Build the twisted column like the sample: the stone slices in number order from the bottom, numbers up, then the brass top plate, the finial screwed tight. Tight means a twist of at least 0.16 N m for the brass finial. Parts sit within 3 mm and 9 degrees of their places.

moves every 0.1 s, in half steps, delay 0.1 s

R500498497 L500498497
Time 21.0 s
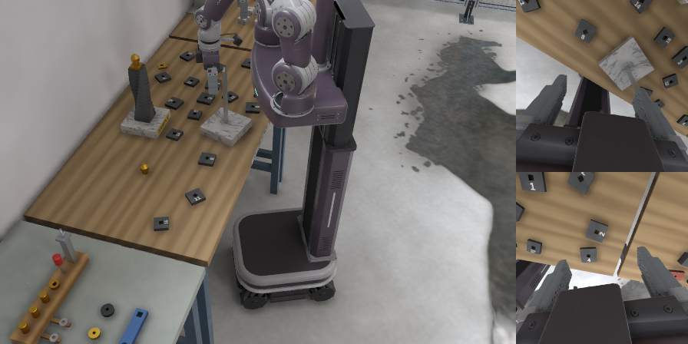C545 R492747731500600499485501599094e506637687 L471737589501600500485501599094e510627566

L499488498501498504500
L497474500500494510500
L496456498497492520500
L495438496495494531500
L493440497495500534500
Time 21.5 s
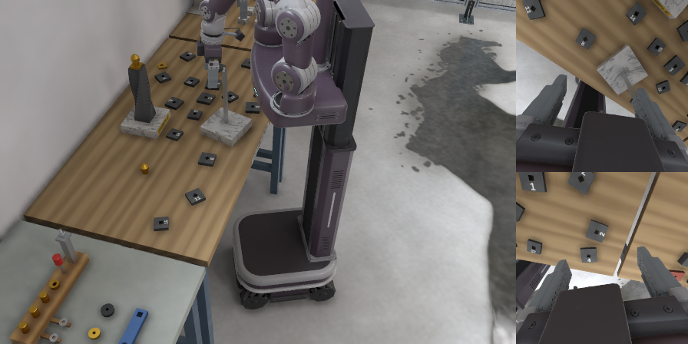C545 R491747731500600499485501599094e506637687 L470728589485599497481500598094e520623562

L495456496495504531500
L495472496496506522500
L495482496496506515500
L498490497499504508500
hold
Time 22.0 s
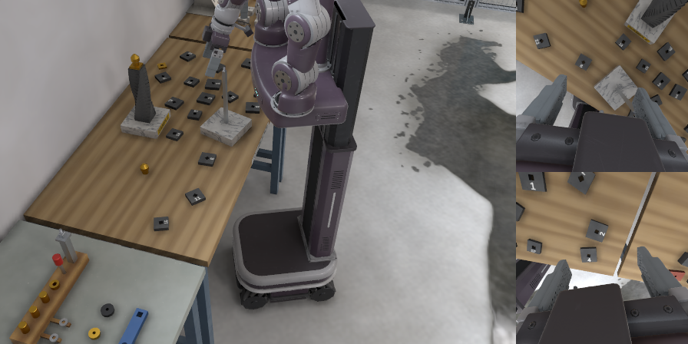C545 R492747731500600499485501599094e506637687 L469720589466594495485500599094e529622557

hold
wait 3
L499500496
L501500494
hold
hold
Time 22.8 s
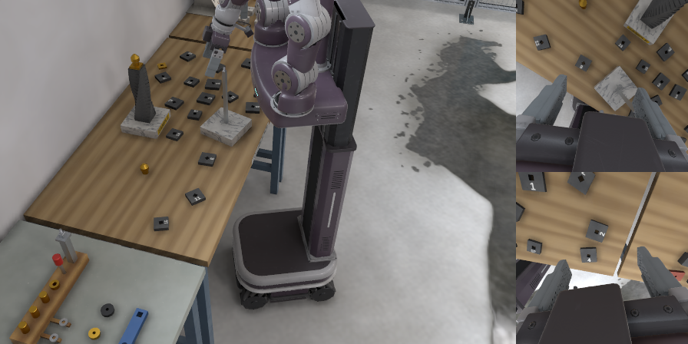C545 R492747731500600499485501599094e506637687 L469720589466594495485500599094e529622556

hold
B495500500
B484499500
B470499500
B457498500
L516494501500500503500 B449498500
